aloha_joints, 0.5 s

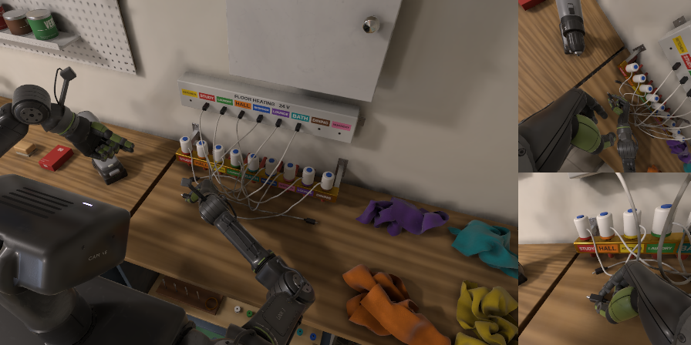R joints 51 12 -66 87 24 -48 91, 545 137 25, 4 72 -69, 100 -5 1, 2, tips 15 32 124, 16 55 125, 7 44 67, -10 40 59, -21 40 54. L joints 82 68 -47 116 100 -89 136, 441 218 298, 24 -86 -44, -36 -50 78, 16, tips 15 -25 124, 15 -68 126, 6 -44 74, -10 -40 66, -21 -39 59. Torso joints 426. Base. Camera -59 -299 875, 66 22 -72, 33 -94 1
[1.430, 1.191, -0.823, 2.030, 1.742, -1.549, 2.375, 0.17, 0.015, -0.025, 0.124, 0.015, -0.068, 0.126, 0.006, -0.044, 0.074, -0.010, -0.040, 0.066, -0.021, -0.039, 0.059, 0.886, 0.202, -1.148, 1.527, 0.427, -0.844, 1.582, 0.02, 0.015, 0.032, 0.124, 0.016, 0.055, 0.125, 0.007, 0.044, 0.067, -0.010, 0.040, 0.059, -0.021, 0.040, 0.054, 0.426, 0.000, 0.000, 0.000]

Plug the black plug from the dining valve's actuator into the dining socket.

[1.429, 1.191, -0.823, 2.028, 1.741, -1.548, 2.374, 0.17, 0.015, -0.025, 0.124, 0.015, -0.068, 0.126, 0.006, -0.044, 0.074, -0.010, -0.040, 0.066, -0.022, -0.039, 0.059, 0.760, 0.359, -1.134, 1.971, 0.311, -1.086, 1.725, 0.00, 0.017, 0.056, 0.115, 0.021, 0.031, 0.114, 0.007, 0.045, 0.063, -0.011, 0.042, 0.056, -0.021, 0.041, 0.052, 0.426, 0.000, 0.000, 0.000]
